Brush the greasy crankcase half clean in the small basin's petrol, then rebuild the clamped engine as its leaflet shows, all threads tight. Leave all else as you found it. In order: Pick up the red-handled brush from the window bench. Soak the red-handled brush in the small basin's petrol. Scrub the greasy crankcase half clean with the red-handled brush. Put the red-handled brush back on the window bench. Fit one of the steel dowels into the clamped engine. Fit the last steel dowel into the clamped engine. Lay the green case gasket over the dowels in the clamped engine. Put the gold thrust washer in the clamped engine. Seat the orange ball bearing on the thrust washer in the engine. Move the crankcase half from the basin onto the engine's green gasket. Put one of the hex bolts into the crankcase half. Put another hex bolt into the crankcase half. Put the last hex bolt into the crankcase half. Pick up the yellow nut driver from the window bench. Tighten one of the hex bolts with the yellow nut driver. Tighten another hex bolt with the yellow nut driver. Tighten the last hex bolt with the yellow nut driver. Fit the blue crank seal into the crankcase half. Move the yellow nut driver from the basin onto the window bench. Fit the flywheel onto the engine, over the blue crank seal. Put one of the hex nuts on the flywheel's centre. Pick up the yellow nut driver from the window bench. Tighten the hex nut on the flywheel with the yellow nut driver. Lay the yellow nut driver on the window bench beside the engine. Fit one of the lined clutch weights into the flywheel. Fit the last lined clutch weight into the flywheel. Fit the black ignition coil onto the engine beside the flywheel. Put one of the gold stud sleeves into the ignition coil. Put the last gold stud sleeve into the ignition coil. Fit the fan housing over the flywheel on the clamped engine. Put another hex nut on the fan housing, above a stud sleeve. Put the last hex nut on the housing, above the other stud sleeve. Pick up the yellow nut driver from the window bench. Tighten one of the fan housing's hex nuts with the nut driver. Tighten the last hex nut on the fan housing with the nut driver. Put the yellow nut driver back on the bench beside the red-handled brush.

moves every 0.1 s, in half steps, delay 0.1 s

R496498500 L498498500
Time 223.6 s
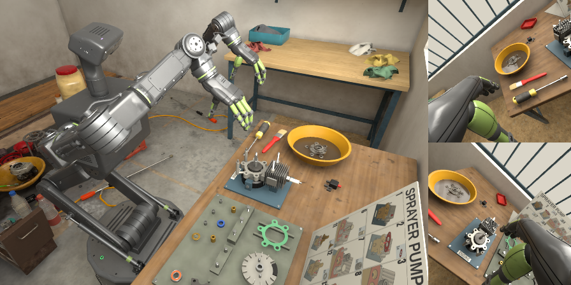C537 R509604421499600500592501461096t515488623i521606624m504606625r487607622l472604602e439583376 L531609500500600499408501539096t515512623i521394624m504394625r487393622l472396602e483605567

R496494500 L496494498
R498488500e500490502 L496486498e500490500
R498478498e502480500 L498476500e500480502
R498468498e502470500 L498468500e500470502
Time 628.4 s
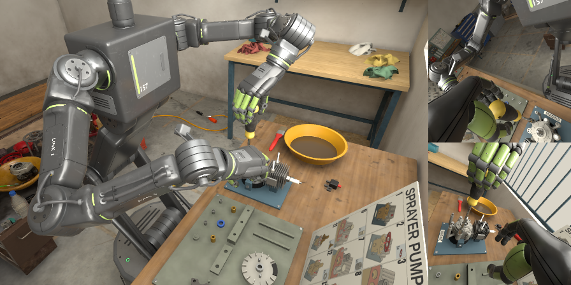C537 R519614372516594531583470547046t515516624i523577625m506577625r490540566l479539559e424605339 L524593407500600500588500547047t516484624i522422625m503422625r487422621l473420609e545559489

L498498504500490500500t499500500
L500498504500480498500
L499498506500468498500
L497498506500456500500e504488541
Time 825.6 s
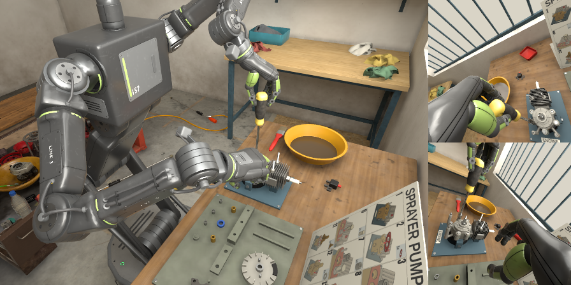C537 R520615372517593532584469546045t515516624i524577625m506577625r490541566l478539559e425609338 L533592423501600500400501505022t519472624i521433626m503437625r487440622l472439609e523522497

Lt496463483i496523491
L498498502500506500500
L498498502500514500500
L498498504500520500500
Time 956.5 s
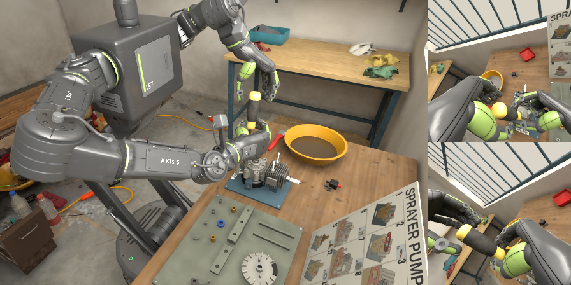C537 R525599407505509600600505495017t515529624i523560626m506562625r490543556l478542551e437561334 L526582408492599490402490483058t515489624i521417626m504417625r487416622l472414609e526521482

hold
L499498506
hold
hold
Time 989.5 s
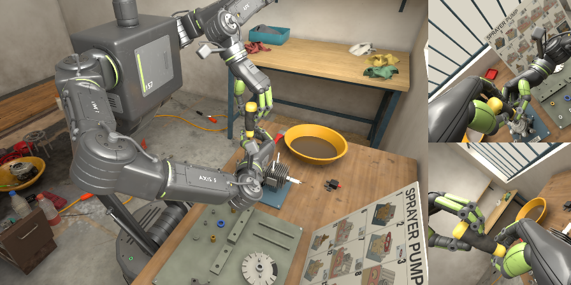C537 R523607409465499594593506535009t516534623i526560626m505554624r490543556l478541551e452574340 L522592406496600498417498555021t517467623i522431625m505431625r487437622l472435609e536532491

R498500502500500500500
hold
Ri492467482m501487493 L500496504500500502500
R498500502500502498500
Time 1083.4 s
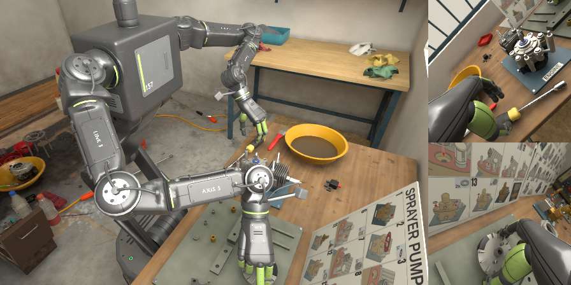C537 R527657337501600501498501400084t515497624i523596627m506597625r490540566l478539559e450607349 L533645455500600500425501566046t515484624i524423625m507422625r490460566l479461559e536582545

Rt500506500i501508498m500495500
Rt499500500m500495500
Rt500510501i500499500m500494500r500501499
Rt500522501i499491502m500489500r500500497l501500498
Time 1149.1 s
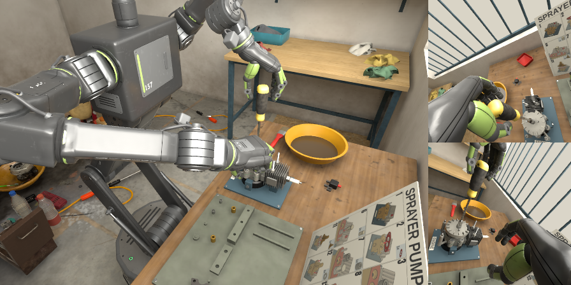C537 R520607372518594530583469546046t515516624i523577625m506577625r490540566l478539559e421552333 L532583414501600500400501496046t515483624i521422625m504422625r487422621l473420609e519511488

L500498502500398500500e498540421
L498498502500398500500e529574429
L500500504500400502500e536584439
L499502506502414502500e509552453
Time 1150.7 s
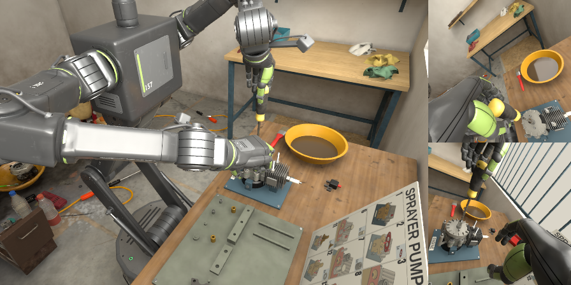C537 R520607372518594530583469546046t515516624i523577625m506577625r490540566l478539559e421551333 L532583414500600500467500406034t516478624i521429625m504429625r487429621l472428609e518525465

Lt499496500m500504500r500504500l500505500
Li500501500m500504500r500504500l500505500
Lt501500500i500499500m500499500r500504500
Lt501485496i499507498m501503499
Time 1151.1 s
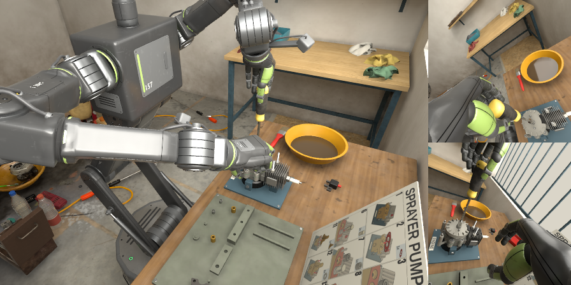C537 R521607372518594530583469546046t515516624i523577625m506577625r490540566l478539559e421551333 L532583414500600500467500406029t515476624i521431625m504433625r487434621l472433609e518525465

Lt503469489i499516495m501508497
L500498504500504500500t504460482i499522493m501512496
L500498504500526500500i499522493m500513495e509504509
L498498504500552500500t504463483i499524492m500515494r500501500l500501500e526512521
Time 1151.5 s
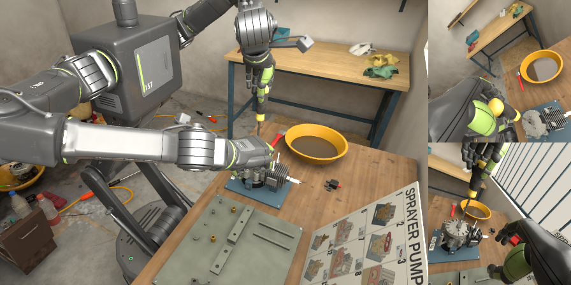C537 R521607372518594530583469546046t515516624i523577625m506577625r490540566l478539559e421551333 L532583414500600501463501407025t515471623i521431625m504432625r487436621l472435609e518525465

L498498504500576500500
L498498504498594500500e513474550
L498498504498600500500e510466559
L498498504500602500500
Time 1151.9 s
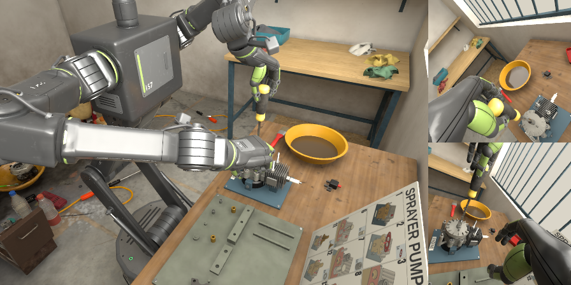C537 R521607372518594530583469546046t515516624i523577625m506577625r490540566l478539559e421551333 L532583414501600500416501446025t515471623i522431625m503432625r487437621l472435609e523523473

L496500504500602500500
L498500504500602500500
L498500504500602500500
L498500504500600500500
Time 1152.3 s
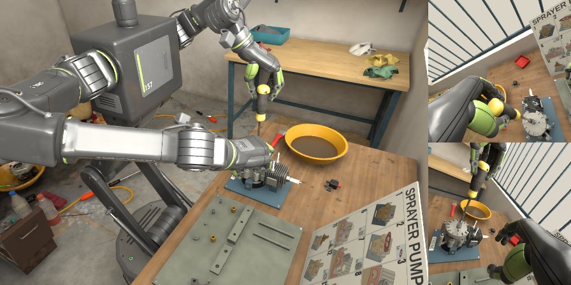C537 R520607372518594530583469546046t515516624i523577625m506577625r490540566l478539559e421551333 L531583414502600500402502521025t515471623i522431625m503432625r487437621l472435609e530522490

L497500506500600500500
L497500506500600502500e534554578
L498500504500596502500
L500500504500592500500
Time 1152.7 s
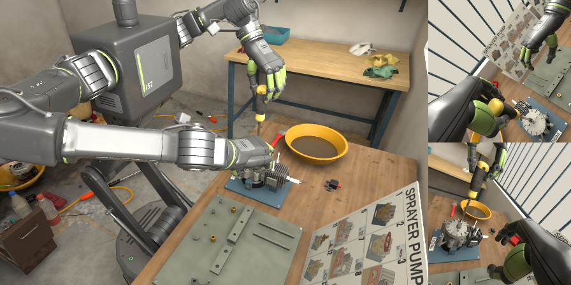C537 R521607372518594530583469546046t515516624i523577625m506577625r490540566l478539559e421551333 L531583414502600499445502583025t515471623i522431625m503432625r487437621l472435609e538532508

L500500504500588500500
L500498504500588502500e524572504
L502498502502590502500e526594479
L504498502502594500500
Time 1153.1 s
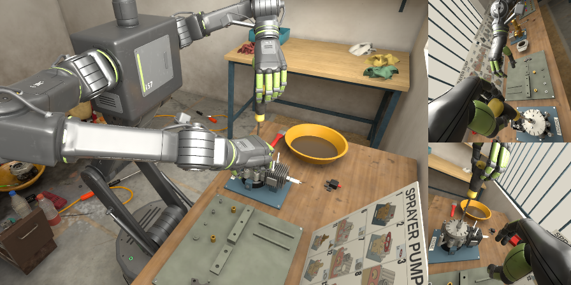C537 R520607372518594530583469546046t515516624i523577625m506577625r490540566l478539559e421551333 L531583415502600498510501600025t515471623i522431625m503432625r487437621l472435609e543546514

L502498504500598500500
L500498504500600500500
L500498504500602498500
L500498502500604498500e486496406
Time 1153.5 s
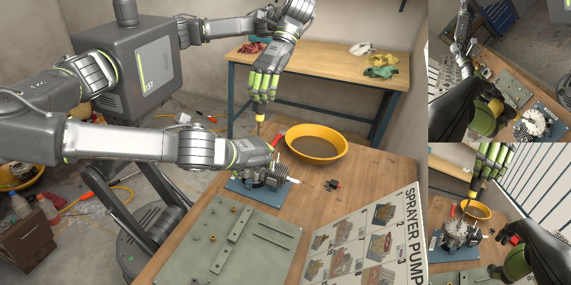C537 R521607372518594530583469546046t515516624i523577625m506577625r490540566l478539559e421551333 L532583415500600498575501567025t515471623i522431625m503432625r487437621l472435609e546559502

L500498502500596498500
L500498502502580498500e476478421
L500498502502558498500e478470443
L500496504500528498500
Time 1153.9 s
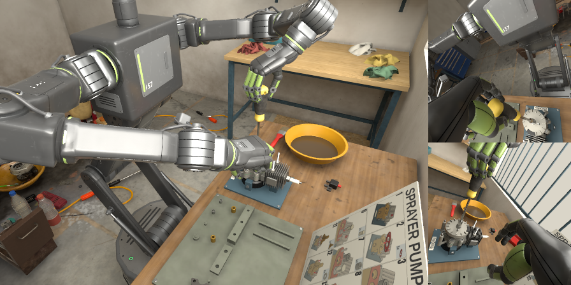C537 R520607372518594530583469546046t515516624i523577625m506577625r490540566l478539559e421551333 L532583415499600498600501506025t515471623i522431625m503432625r487437621l472435609e542558484

Lt502469487i499521493m501514495
L500498504500500498500t501475491i499517495m501512496
hold
hold
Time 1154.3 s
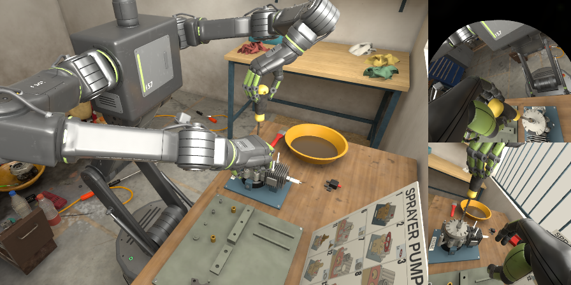C537 R521607372518594530583469546046t515516624i523577625m506577625r490540566l478539559e421551333 L532583415499600498600501499025t515472624i522431625m503432625r487437621l472435609e541555481

Lt501484496i499510498m501507498
Lt500497500i500501500m500501500
Lt500501500i500498500m500498500r500498500l500498500
Lt500502499i500496500m500496500r500496500l500496500
Lt500508499i500492500m500492500r500488500l500489500
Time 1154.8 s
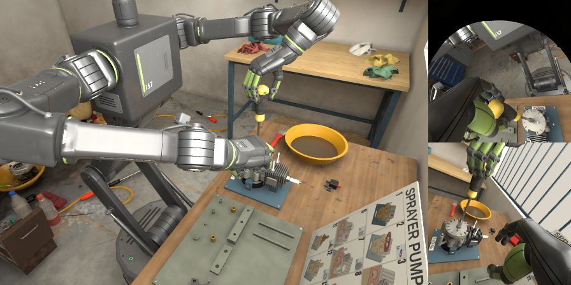C537 R520607372518594530583469546046t515516624i523577625m506577625r490540566l478539559e421551333 L532583415500600498600500499029t514474624i522430625m504431626r487437621l472435609e541555481

L498498504t500512500i500489500m500491500r500488500l500487500
Lt501508501i500495500m500495500r500491500
Lt501503501i499500500r500496500
L500498504500498500500
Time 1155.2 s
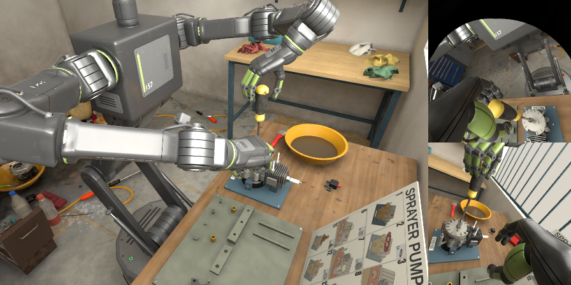C537 R521607372518594530583469546046t515516624i523577625m506577625r490540566l478539559e421551333 L532583415500600498600500499048t515484624i522420625m504422626r487424621l472422610e541555481

L500498504500492500500t500499500
L498498504500478500500
L496498504500452500500
L498498504500426500500e519500568
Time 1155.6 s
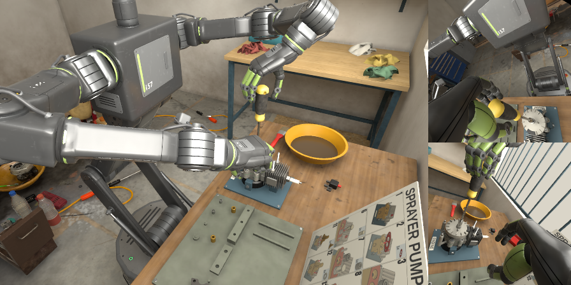C537 R520607372518594530583469546046t515516624i523577625m506577625r490540566l478539559e421551333 L532583415500600498600500507047t515484624i521422625m504422626r487423621l472421609e542555483

L498498504500410500500
L496498502500402500500e509482585
L496498502500400500500
L496498502500402500500
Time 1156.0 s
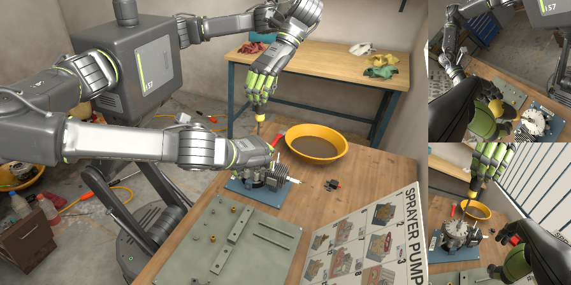C537 R521607372518594530583469546046t515516624i523577625m506577625r490540566l478539559e421551333 L531583415501600500575499566047t515484624i521422625m504422626r487423621l472421609e545554500

L496496500498404500500
L498498500498406500500e480432540
L498498500498410502500
L498498502498412500500
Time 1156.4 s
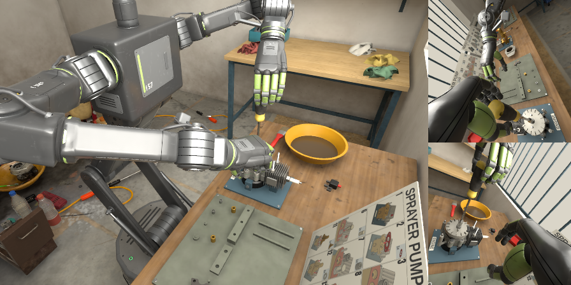C537 R520607372518594530583469546046t515516624i523577625m506577625r490540566l478539559e421552333 L531583414502600500520499598047t515484624i521422625m504422626r487423621l472421609e543543513

L498500502500412500500e470432481
L498498500500410500500
L500496500500406500500
L500496502500402500500
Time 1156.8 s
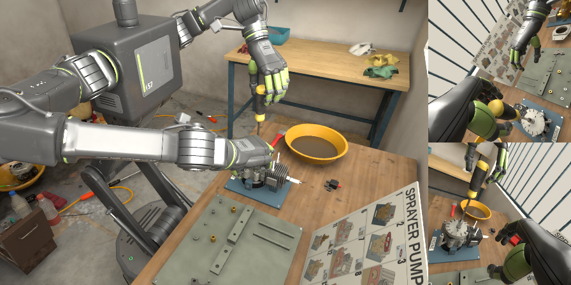C537 R521607372518594530583469546046t515516624i523577625m506577625r490540566l478539559e421552333 L531583414501600500447500585047t515484624i521423625m504422626r487423621l472421609e536528510

L502498502500400498500e456450417
L502498502500400498500
L500496502500400500500
L498498504500398500500e455486409
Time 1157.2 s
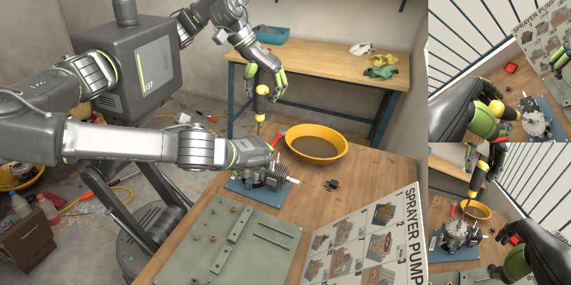C537 R520607372518594530583469546046t515516624i523577625m506577625r490540566l478539559e421551333 L531583414501600500403501526047t515484624i521422625m504422626r487423621l472421609e527518493

L500498504502398500500
L498498502500400500500e478524419
L498500502500402500500e509560429
L500498504500402500500
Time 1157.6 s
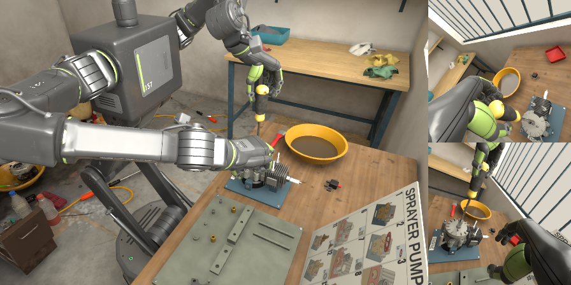C537 R520607372518594530583469546046t515516624i523577625m506577625r490540566l478539559e421551333 L532583413501600500413501451047t515484624i521422625m504422626r487423621l472421609e520518475

L499500506500414502500e487528450
L498500504500430502500e472506461
L496496504500456500500
hold
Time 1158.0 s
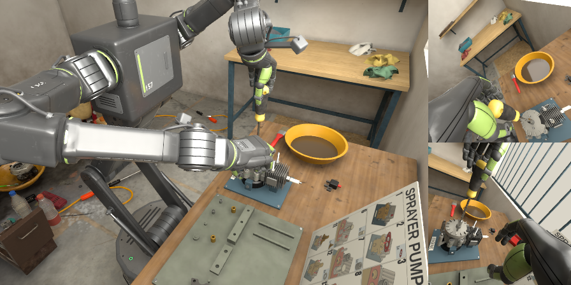C537 R521607372518594530583469546046t515516624i523577625m506577625r490540566l478539559e421551333 L532583414500600500461500408047t515484624i521423625m504422626r487423621l472421609e518525465

hold
L502500504
hold
hold
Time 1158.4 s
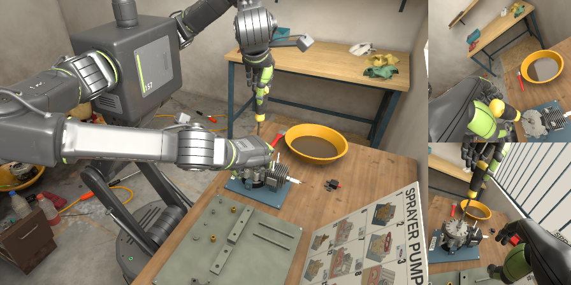C537 R520607372518594530583469546046t515516624i523577625m506577625r490540566l478539559e421551333 L531583414501600500467501406047t515484624i521423625m504422626r487423621l472421609e518525464

Lt500495500i500505500m500506500r500505500l500504500
hold
Lt500495500i500505500m500506500r500504500l500504500
Lt500496500i500505500m500506500r500504500l500504500
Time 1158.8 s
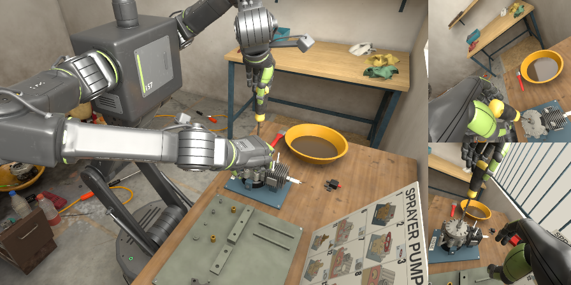C537 R520607372518594530583469546046t515516624i523577625m506577625r490540566l478539559e421551333 L532583414501600500467501406039t515480624i521426625m504427626r487427621l472424609e518525464

Lt500496500i500505500m500506500r500504500l500504500
Lt500496500i500505500m500506500r500504500l500505500
Lt500495500i500505500m500506500r500504500l500505500
Lt499500500i501500500m500506500r500504500l500506500
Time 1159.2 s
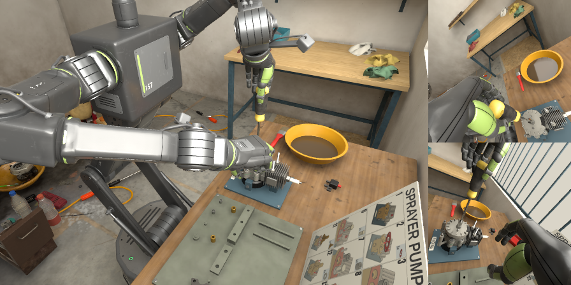C537 R521607372518594530583469546046t515516624i523577625m506577625r490540566l478539559e421551333 L532583414501600500467501406029t515476625i521432625m504434626r487431621l472429609e518525464

Lt500489497i500505498m500503498r500507500l501507500
Lt502472491i500513496m501506497
Lt504462485i499518494m501509495
Lt503470489i499516495
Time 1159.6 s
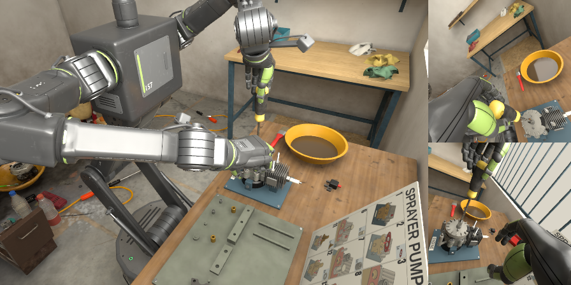C537 R520607372518594530583469546046t515516624i523577625m506577625r490540566l478539559e421551333 L532583414501600500467501406025t515474624i521433625m504435626r487438621l473437610e518525464

L498498504500508500500t503471488i499518494m500512495r500501500l500501500
L498498504500530500500t503470488i499519494e513504509
L498498504500558500500e532512523
L500498504500582500500t503468487i499520493m501513495
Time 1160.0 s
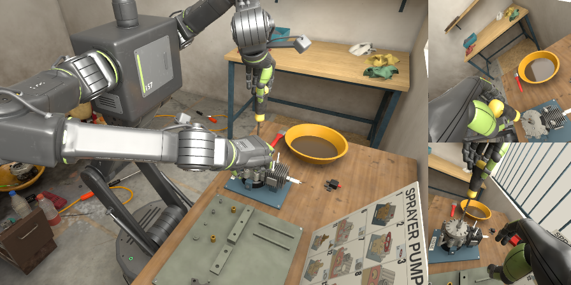C537 R520607372518594530583469546046t515516624i523577625m506577625r490540566l478539559e421551333 L531583414501600501457501410023t515472624i522433625m503435626r487440621l473438609e519525465

L500498504498596500500t504464484i499523492m502514494e511470551
L498500504500600500500t504462482i498524491m502515494e508462563
L495500506500602500500i498524491m501515494
L496500504500602500500
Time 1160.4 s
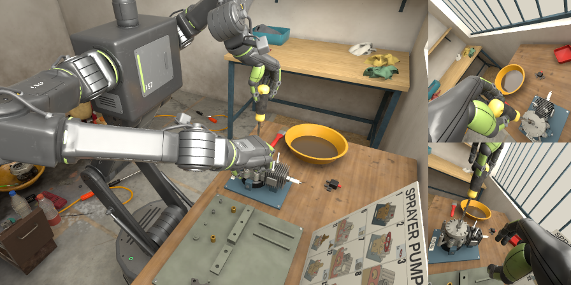C537 R520607372518594530583469546046t515516624i523577625m506577625r490540566l478539559e421551333 L532583414502600500409502458023t516472624i522433625m504435626r487440621l473438609e523521477

L500500504500602500500
L499500506500602502500
L497500506500602502500
L497500506500602500500
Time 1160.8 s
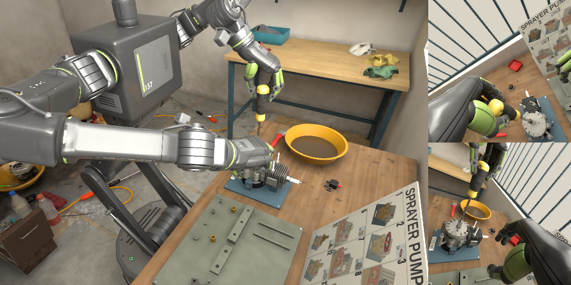C537 R521607372518594530583469546046t515516624i523577625m506577625r490540566l478539559e421551333 L531583414502600500406502535022t515471624i522433625m504434626r487440621l473438609e532524496

L497500506500600500500e533554574
L498500504500596502500
L500500504500590502500
L502500504500586502500e518552524
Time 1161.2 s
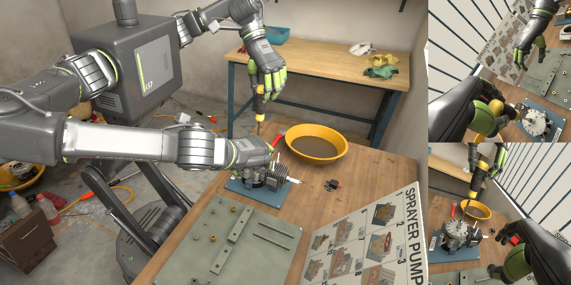C537 R520607372518594530583469546046t515516624i523577625m506577625r490540566l478539559e421551333 L531583414502600499457502590022t515471624i522433625m504434626r487440621l473438609e540535512

L502500504500582502500
L500500504500584502500e517552488
L502498504502588500500
L502498502502594500500
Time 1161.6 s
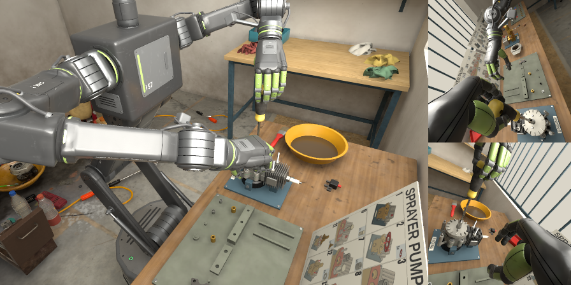C537 R520607372518594530583469546046t515516624i523577625m506577625r490540566l478539559e421552333 L531583415502600498520502598022t515471624i522433625m504434626r487440621l473438609e544546513

L500498502500600500500e506536426
L500498502500602500500
L500498502500602500500
L500498502500598498500e480500401
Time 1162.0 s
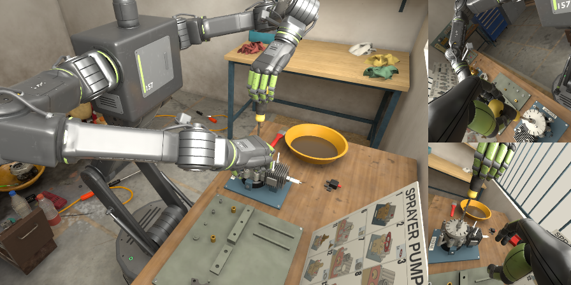C537 R521607372518594530583469546046t515516624i523577625m506577625r490540566l478539559e421552333 L531583415500600498581501559022t515471624i522433625m504434626r487440621l473438609e545555499

L500498502500584498500
L500498504502560498500
L500498504502530498500
hold
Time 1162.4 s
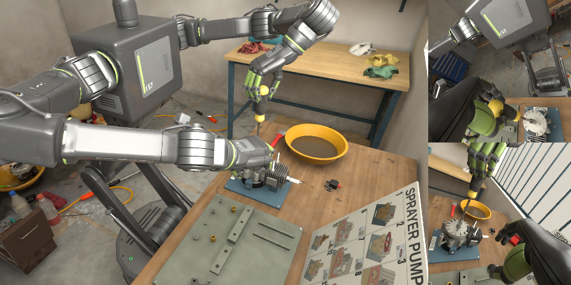C537 R520607372518594530583469546046t515516624i523577625m506577625r490540566l478539559e421552333 L531583415499600498600501501022t515471624i522433625m504434626r487440621l473438609e541555481

L499498506500502498500
Lt505463483m501516493
hold
Lt503474491i499516495m501511496
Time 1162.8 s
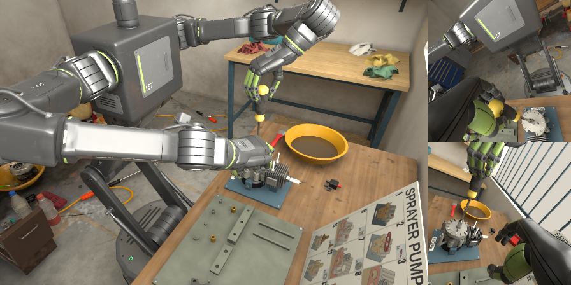C537 R521607372518594530583469546046t515516624i523577625m506577625r490540566l478539559e421552333 L532583415499600499600501496022t515471624i522433625m504434626r487440621l473438609e540555480

Lt501494498i500504499m500503499
Lt500501500i500498500m500498500r500498500l500498500
Lt500503500i500496500m500496500r500496500l500496500
Lt500506500i500494500m500493500r500491500l500491500
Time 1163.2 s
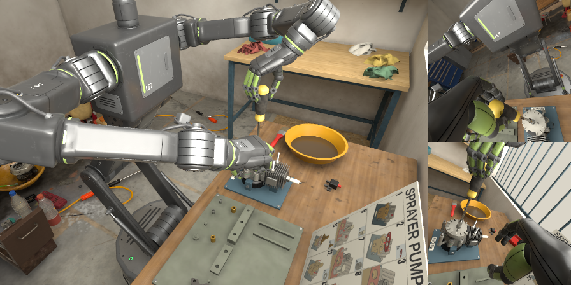C537 R520607372518594530583469546046t515516624i523577625m506577625r490540566l478539559e421552333 L531583415499600499600501496026t515473624i522432625m504433626r487440621l473438609e540555480

Lt500513500i499487500m500488499r500489500l500487500
Lt500509500i499493500m500492499r500488500l500488500
Lt500504500i499498500r500491500l500491500
hold
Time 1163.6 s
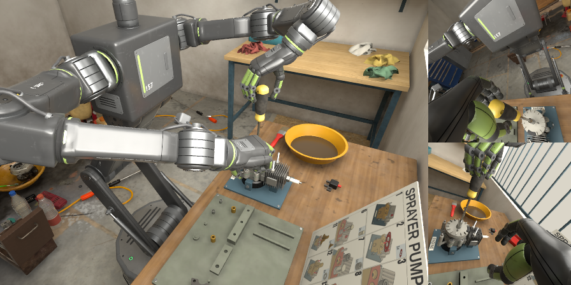C537 R520607372518594530583469546046t515516624i523577625m506577625r490540566l478539559e421552333 L531583415500600499600500496048t515484624i521421625m504422625r487427621l473424610e540555480

Lm500501500
L498498504500498500500
L498498504500492500500
L500498502500480500500
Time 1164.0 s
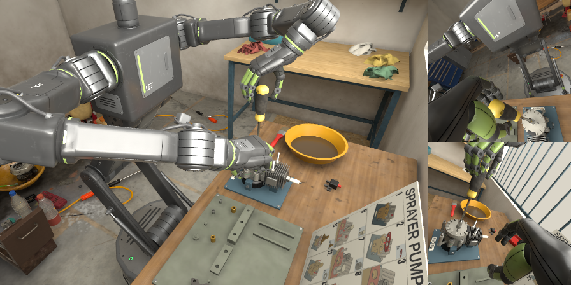C537 R520607372518594530583469546046t515516624i523577625m506577625r490540566l478539559e421552333 L531583415500600499600500497047t515484624i521422625m504423625r487422621l473420610e540555480

L500498502500452500500
L496498504500424498500e521496572
L495498506500406498500
L496498504498398500500
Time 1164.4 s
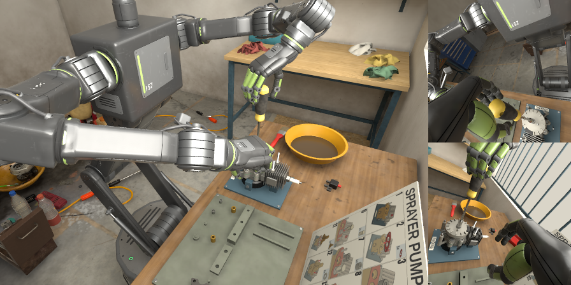C537 R521607372518594530583469546046t515516624i523577625m506577625r490540566l478539559e421552333 L531583414501600500595499532046t515484624i521423625m504423625r487422621l473420610e543555490

L496498502498394502500e505478587
L496498500498396502500
L496498500498404500500e486444557
L496498500500410500500e478430538
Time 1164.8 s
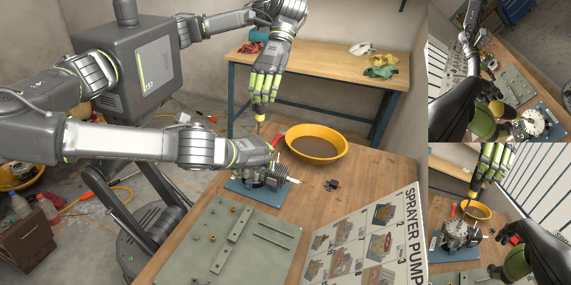C537 R521607372518594530583469546046t515516624i523577625m506577625r490540566l478539559e421551333 L531583414501600500545500590046t515484624i521423625m504423625r487422621l473420610e545550508

L498496502500412500500
L498498502498412500500
L498498502498412500500
L500498502500410500500e466432462
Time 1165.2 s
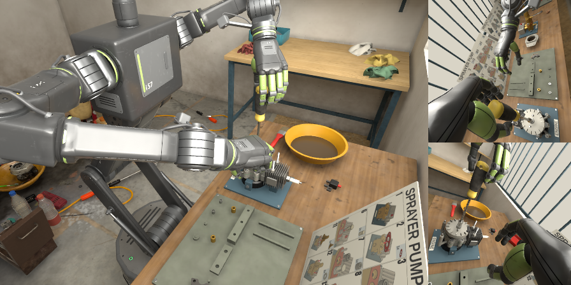C537 R520607372518594530583469546046t515516624i523577625m506577625r490540566l478539559e421552333 L531583414501600500478500598046t515484624i521423625m504423625r487422621l473420610e539535513

L500498500500406500500
L500498500500402500500
L500498502500398500500e452450415
L502496502500394498500
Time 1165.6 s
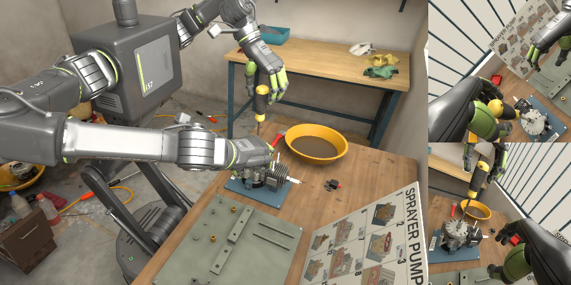C537 R520607372518594530583469546046t515516624i523577625m506577625r490540566l478539559e421551333 L531583414500600500420500560046t515484624i521423625m504423625r487422621l473420610e532521502

L500496502502392498500
L500498502502394500500e455490405
L500498502500394500500
L500498504500394500500e488536420
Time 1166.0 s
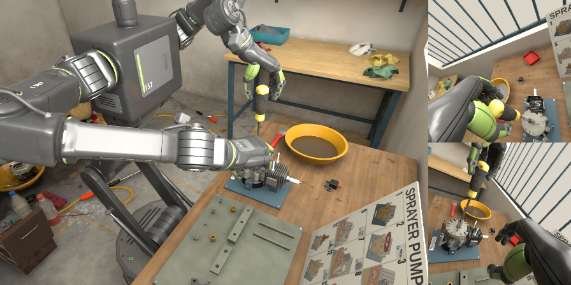C537 R520607372518594530583469546046t515516624i523577625m506577625r490540566l478539559e421551333 L531583413501600500401501484046t515484624i521423625m504423625r487422621l473420610e521515483

L498500504500400500500e519570432
L498500504500416500500
L500500504500436502500
L498498504500466502500e490508479
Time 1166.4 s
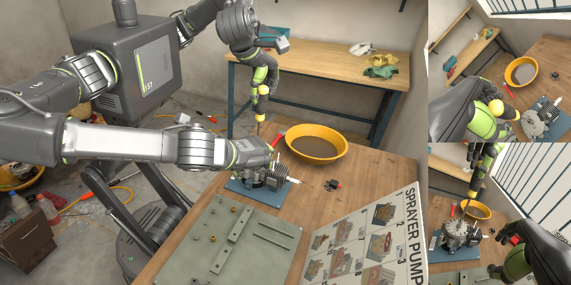C537 R521607372518594530583469546046t515516624i523577625m506577625r490540566l478539559e421551333 L532583413501600500438501421046t515484624i521423625m504423625r487422621l473420610e521525469

L496498504500490500500
hold
hold
hold
